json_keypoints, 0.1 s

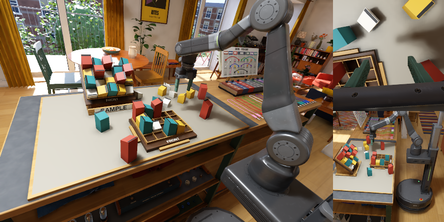R 603 85 160, 0 1 -100, -8 -100 -1, 72. Base. Camera -74 625 515, 71 -48 -51, -48 -87 14
{"arm": {"points": [602.7, 84.8, 279.6, 606.2, 131.3, 159.9, 599.2, 39.7, 159.4]}, "base": [0.0, 0.0, 0.000]}

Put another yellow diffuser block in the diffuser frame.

{"arm": {"points": [641.7, 49.4, 268.8, 632.2, 94.1, 148.7, 652.3, 4.5, 148.8]}, "base": [0.0, -0.1, 0.000]}
